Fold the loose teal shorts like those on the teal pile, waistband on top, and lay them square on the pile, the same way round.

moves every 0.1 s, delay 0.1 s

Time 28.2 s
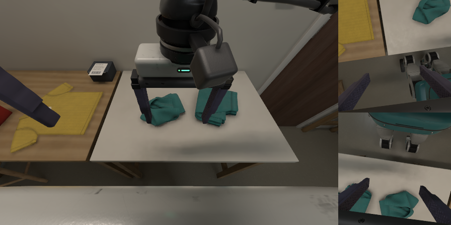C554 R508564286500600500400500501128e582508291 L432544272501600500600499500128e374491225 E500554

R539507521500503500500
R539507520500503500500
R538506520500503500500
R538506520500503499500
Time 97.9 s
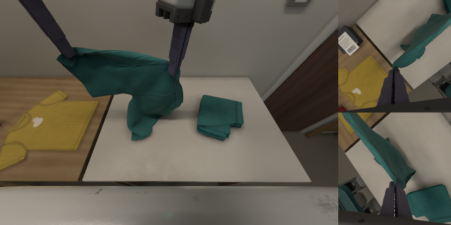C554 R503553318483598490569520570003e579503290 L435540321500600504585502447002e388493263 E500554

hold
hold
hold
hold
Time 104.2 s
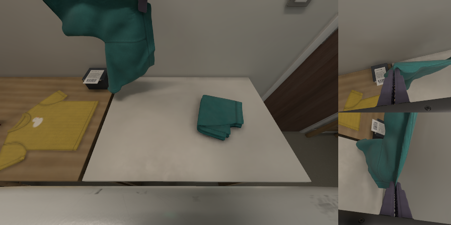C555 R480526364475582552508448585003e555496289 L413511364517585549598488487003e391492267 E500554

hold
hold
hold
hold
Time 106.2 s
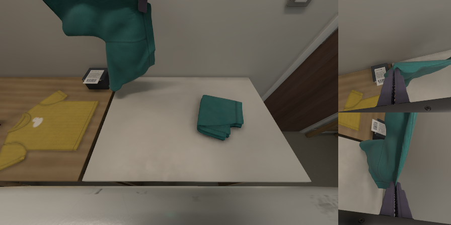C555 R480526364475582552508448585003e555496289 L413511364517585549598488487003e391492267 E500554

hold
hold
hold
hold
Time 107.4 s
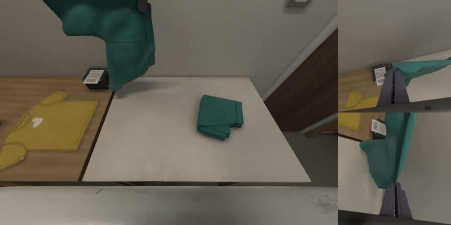C555 R480526364475582552508448585003e555496289 L413511364517585549598488487003e391492267 E500554

hold
hold
hold
hold
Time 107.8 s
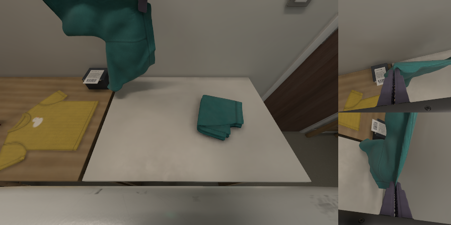C555 R480526364475582552508448585003e555496289 L413511364517585549598488487003e391492267 E500554

hold
hold
hold
hold
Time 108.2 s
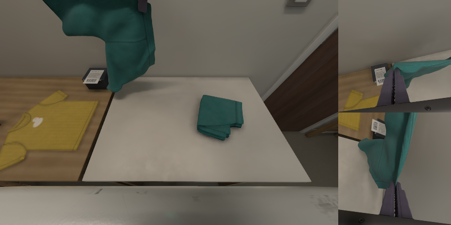C555 R480526364475582552508448585003e555496289 L413511364517585549598488487003e391492267 E500554

hold
hold
hold
hold
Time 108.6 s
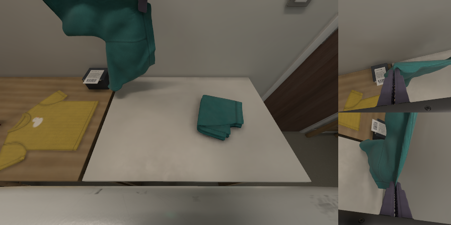C555 R480526364475582552508448585003e555496289 L413511364517585549598488487003e391492267 E500554

R503508501500500499500 L497508501500499501500
R504517501499500498500 L498517501499499502500
R504520501499500498500 L498521501498500502500
R504519501499501497500 L499520501498500502500e496504499
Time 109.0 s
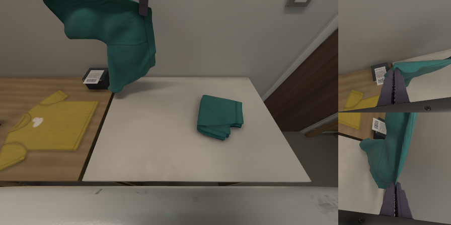C554 R480529364476582552507448585003e556497290 L413515364516586548599489487003e390494267 E500554

R505518500499501497500 L499518500499500502500e495502497
R505517499 L499516499499500502500
R506515499499500498500 L500513499499500502500
R507513499498500497500 L501512498498500503500
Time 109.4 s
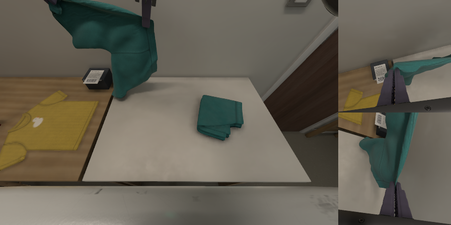C554 R481537364479583551506449586003e557500291 L414523364515588546598491485002e389495267 E500554

R508511498 L504510496497501503500
R510510496499501498500 L507509495497501502500
R514508495498501498500 L510508494497502502500
R516508494498500498500 L512507492497502503500
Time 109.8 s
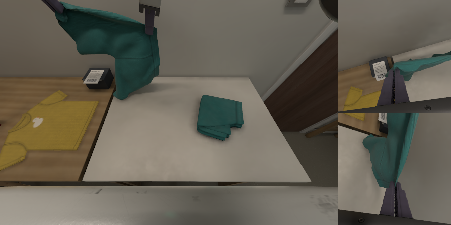C555 R484542363481585549505451587003e559501291 L416528363513590542598494483002e389496267 E500554

R517507492498500498500 L515507491497502503500
R518507491498500497500 L516506490497501503500
R519506491 L516506489496502502500
R519507490498500498500 L516506489496502502500
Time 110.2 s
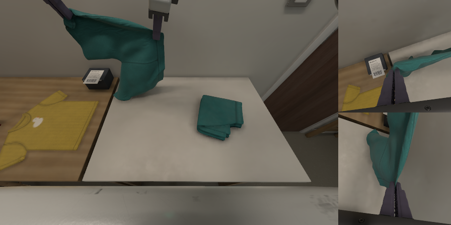C555 R490545360483587547504453588003e565501291 L423531359511592537598497479002e390495268 E500554

R519507490498500498500 L516507490497502502500
R517507490498500498500 L515507490497502503500
R516507491498500498500 L513507490497502503500
R515508491498500498500 L512507490497502502500
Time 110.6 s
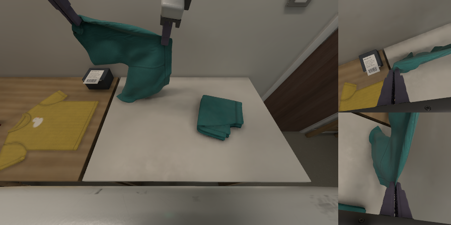C554 R498548355486588545503455589003e574502291 L431534354508594532597500475002e392494269 E500554

R513508491498500498500 L511508490497502502500
R512508490 L511508489497502502500
R512508489498500499500 L510508488497502503500
R512508488498500499500e511498496 L510508487497502503500e503496499
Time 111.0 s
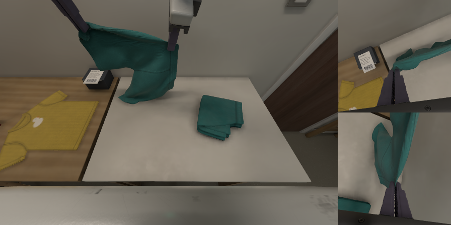C555 R503551352487589543503457590003e578502290 L435536350507596528596501472002e393494270 E500554

R512508488498500498500 L509508487497502502500e502496498
R510507488 L509507486497502502500
R510508487499501499500 L509508485497502503500
R510508487498501499500 L509508485498502503500
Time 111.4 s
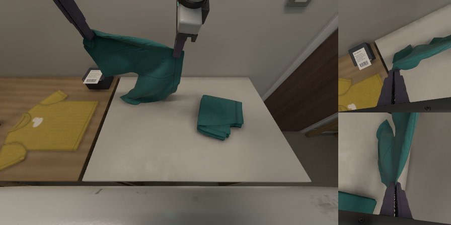C554 R507554347489591541502459591003e583502288 L439539344505597524595503469002e394493269 E500554

R509508487498500498500 L508508485498502502500
R508508486 L507508485497502502500
R508508485498500499500 L507508484497502502500
R508507486498500499500 L507508485497502502500
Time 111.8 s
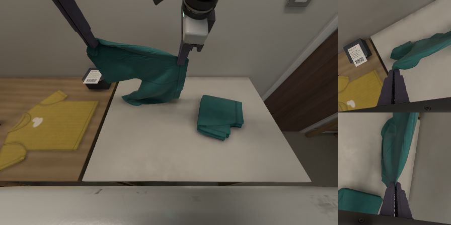C554 R511558341491591539502461592003e587502287 L443543338502598520594505466002e393492269 E500554

R505504492 L504505490498501502500
hold
R500500500
hold
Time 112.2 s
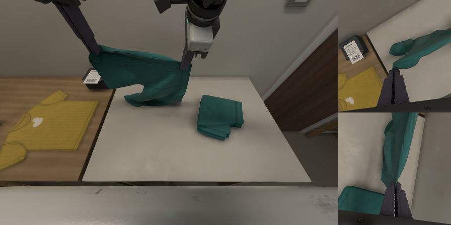C554 R513560337491592538502462593003e589503286 L445545334500598518593507464002e393492269 E500554

hold
hold
hold
hold
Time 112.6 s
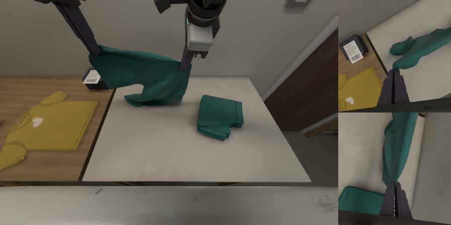C554 R513560337491592538502462593003e589503286 L445545334500598517593506464002e393492269 E500554

hold
hold
hold
hold
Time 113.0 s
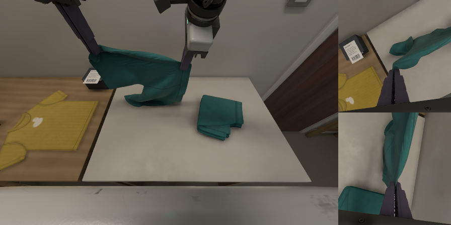C554 R513560337491592538502462593003e589503286 L445545334500598517593506464002e393492269 E500554

hold
hold
hold
R500501493499500500500 L500501492499502500500
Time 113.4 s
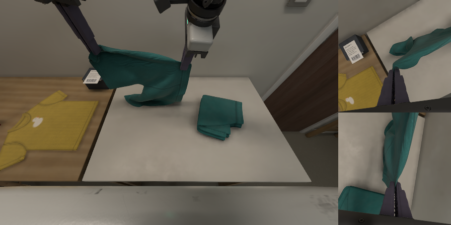C554 R513560337491592538502462593003e589503286 L445545334500598517593506464002e393492269 E500554

R500503486498500500500 L500502485499504500500
R500503483498500500500 L500503481499504501500
R500504484498500500500 L500504481498504501500e494499493
R501505484498500499500 L500505482498505501500e494499493
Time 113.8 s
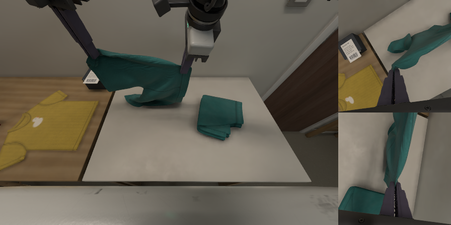C554 R513561332491593536502464593003e590503286 L445546329500599516591506460002e391493267 E500554

R500505484498499499500 L500505483498505501500
R500505485498499500500 L500505482498504501500
R500505485497500500500 L500506483498504500500
R500506485 L501506483498505500500
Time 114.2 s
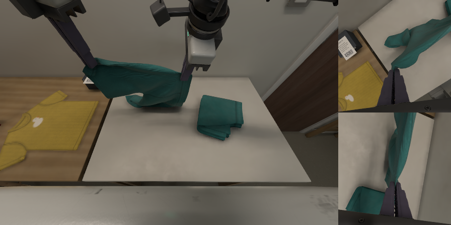C554 R513563326492594534501466594003e591503285 L445548321500599514589507454002e388494264 E500554

R499506485498500500500 L500507483497505501500
R500506486498500500500 L500507484498504501500
R501506486497500500500 L500507484498504500500
R500507486 L499508484498504500500
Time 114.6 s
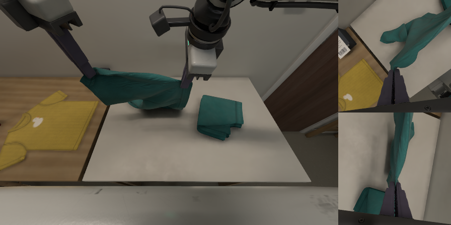C554 R513566319492595531502469595003e592503285 L445551313500599511585506448002e385495262 E500554

R500508487498500500500 L499509484499504501500e495502494
R500509487498499500500 L500509485499504501500e495501493
R500509487498499500500 L500509485498504500500
R500510487498500500500 L500511485498504500500
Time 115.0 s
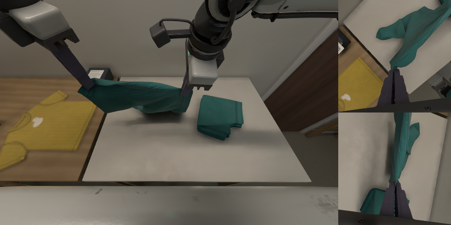C554 R513569314492596528501472596003e593504285 L445555307500600509582506443002e382496259 E500554

R500511487497500500500e501500500 L499512485499504500500
R500511487 L499511486499503500500
R500510488498500500500 L500511486498503500500
R500511488498500500500 L500512486498504500500
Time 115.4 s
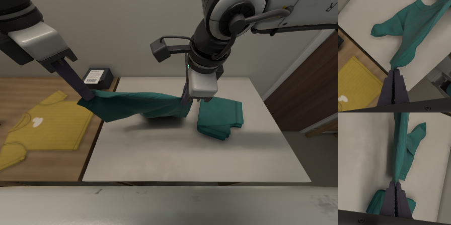C554 R513574308491596526501474597003e593505285 L444560300500600507579504438002e379499257 E500554

R500511488498500500500 L499512487499504500500
R500510488498500500500 L499512487499504501500
R500510488498500500500 L500512487499504501500
R500511489498500500500 L500512487499504500500
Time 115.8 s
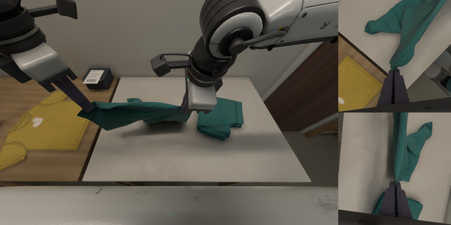C554 R513578303492597523501477597003e593506286 L444565294500600505575504434002e377502256 E500554

R500512489497499500500 L499512487499503500500
R500511489 L499513487498503500500
R500511490498500500500 L500513488498504500500e496503496
R499512489498500500500 L499513488499504500500
